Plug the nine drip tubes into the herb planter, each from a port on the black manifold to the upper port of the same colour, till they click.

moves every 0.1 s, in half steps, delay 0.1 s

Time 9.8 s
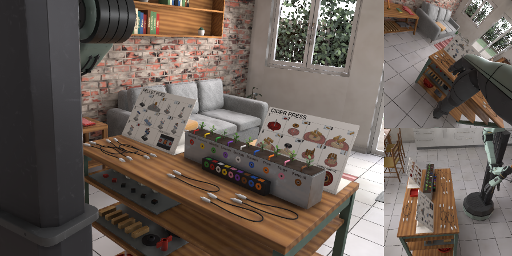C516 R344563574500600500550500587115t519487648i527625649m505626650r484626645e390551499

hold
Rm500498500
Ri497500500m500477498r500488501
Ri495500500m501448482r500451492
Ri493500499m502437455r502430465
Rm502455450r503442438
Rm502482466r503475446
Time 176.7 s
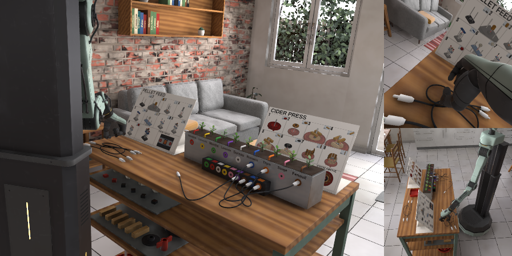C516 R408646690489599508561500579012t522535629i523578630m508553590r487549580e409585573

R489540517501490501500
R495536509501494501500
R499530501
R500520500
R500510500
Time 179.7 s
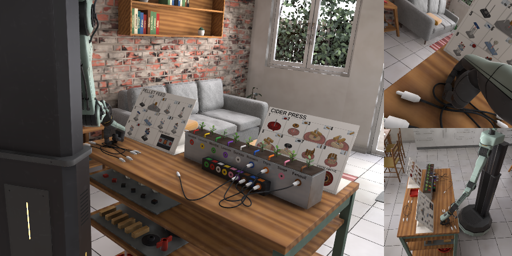C516 R406654692488599508557500582000t523546628i525562630m508552582r487549573e409583577

R500506500m500500496r500501497
R500492500m500500496r500501497
R501476499m500501497
R507452493500498500500r500501498
R517434485500496500500t502515492i503486491m500501498
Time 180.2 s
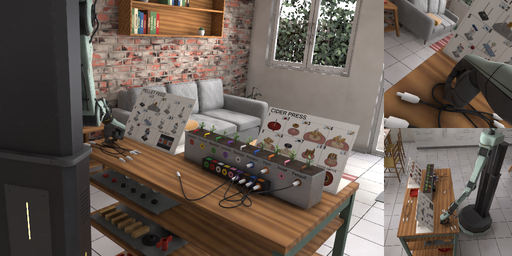C516 R407649692488599508557500582000t523546629i525562631m508553576r487550568e410584575

R524422478500494500500t502513493i503487492m500501499r500502498
R531416474500492500500t502515491i503485490
R533414471500490500500t503517490i504484489
R533412471499490501500t503519489i504482487
R533412471497492500500t503520488i504481486r500500501
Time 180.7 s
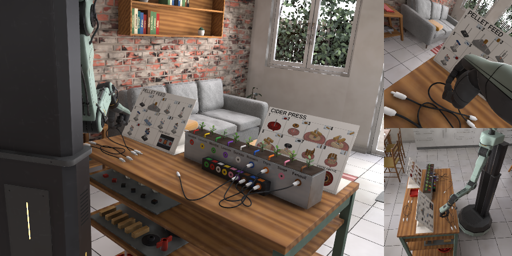C516 R415626685488599508550499586000t522546629i525562631m508554575r487552566e414588568

R532412472499492499500
R533414471497490500500
R533412471499490501500
R535410472499490501500
R535412472497490500500
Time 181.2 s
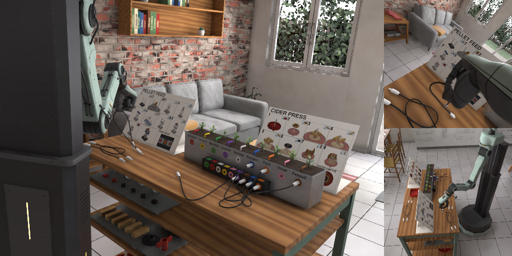C516 R424601677487599507543499590000t523546629i526561631m508554575r487552567e418587568

R531418474499492499500
R528426477500492500500
R522442483499494501500
R515456487497496500500
R510476493
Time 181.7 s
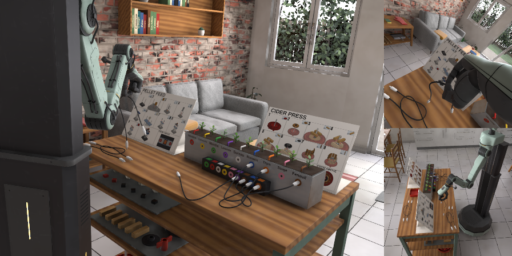C516 R431583671487599506537499593000t523546629i526561631m508554575r487552567e423584574

R503490497t502517490i503484489
Rt501513493i502487492m500500499r499500499
Rt501510495i502490494
hold
Rm500500501
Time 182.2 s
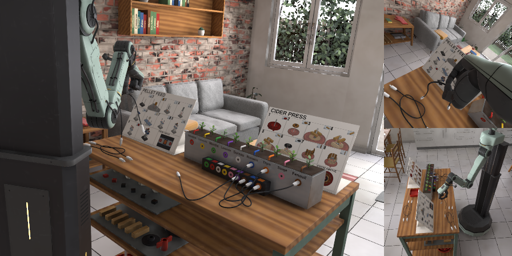C516 R431582671487599506537499593000t522546629i525561631m509554574r486552567e423584574

hold
Rr501500501
hold
hold
hold
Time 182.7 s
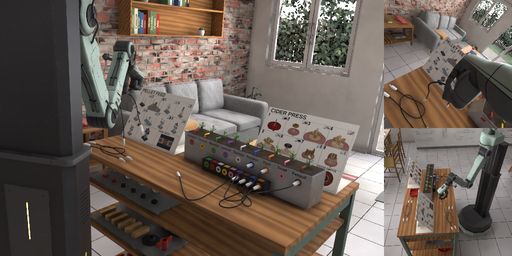C516 R431582671487599506537500593000t522546629i525561631m509554575r487552567e423584575

hold
hold
hold
hold
hold
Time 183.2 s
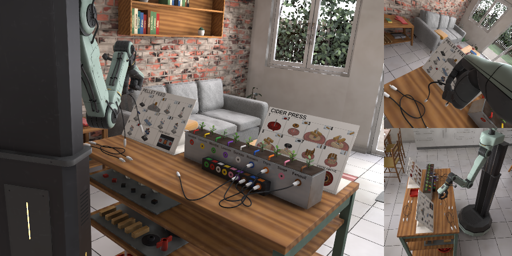C516 R431582671487599506537500593000t522546629i525561631m509554575r487552567e423584575

hold
hold
hold
hold
hold
